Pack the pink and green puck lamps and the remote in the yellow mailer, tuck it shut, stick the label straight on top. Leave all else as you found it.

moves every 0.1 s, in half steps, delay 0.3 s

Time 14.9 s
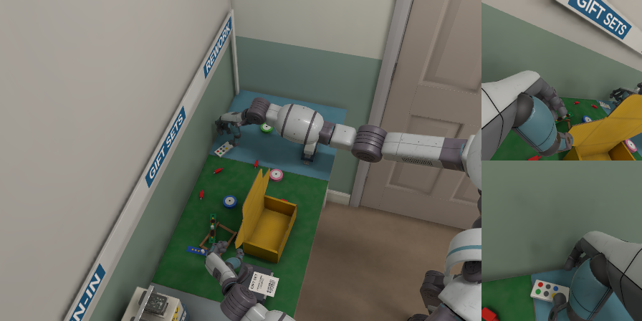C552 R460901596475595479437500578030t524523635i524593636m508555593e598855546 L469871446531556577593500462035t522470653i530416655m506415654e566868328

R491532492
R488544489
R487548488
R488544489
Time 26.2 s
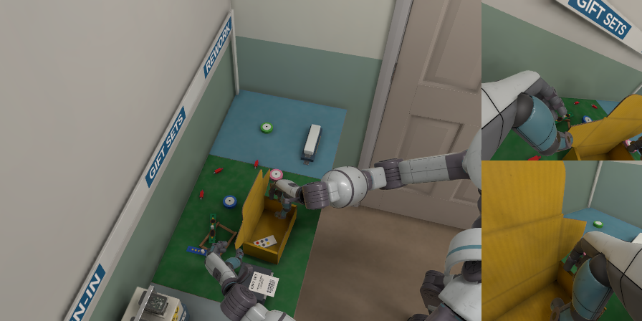C552 R509891507460591490476500597037t522518643i523598644m508554593e625894540 L469871446531556577593500462034t522469653i530415655m506415654e566868328

R512484542
R505494522
R502498506
hold
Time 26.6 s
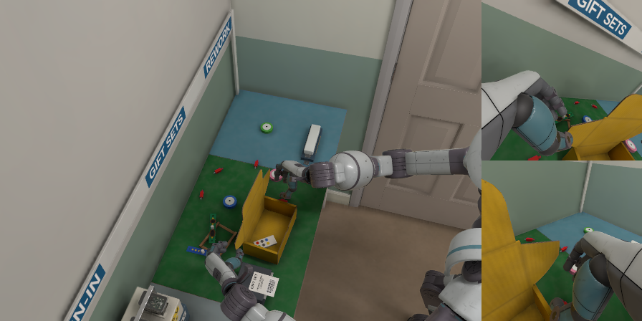C552 R514886524457590490478500598037t523518643i523598644m508554593e633892550 L469871446531556577593501462034t522469653i530415655m506415654e566868328

hold
hold
Rt500497503i499504503
Rt504487508i499514508
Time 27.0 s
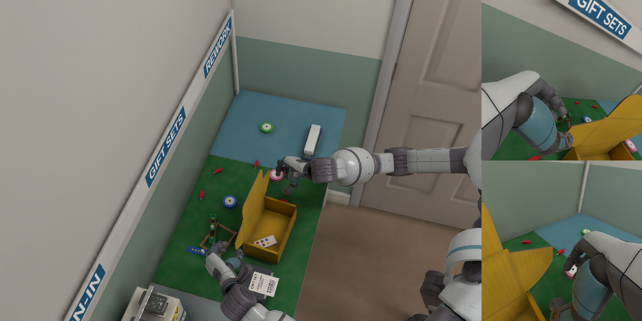C552 R515885526457590490478500598037t523518643i523598644m508554593e634892552 L469871446531556577593500462034t522469653i530415655m506415654e566868328

Rt497478510i499520509
Rt498476506i500522505
Rt498483502i501513502
Rt503490499i501507499
Rt500495499i500504499
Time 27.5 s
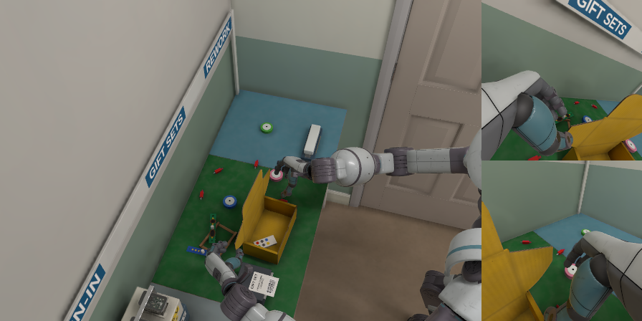C552 R515885526457590491478500598064t523501652i521617654m508554593e634892552 L469871446531556577593500462034t522469653i530415655m506415654e566868328

hold
hold
hold
R501498517t500506501i500498500
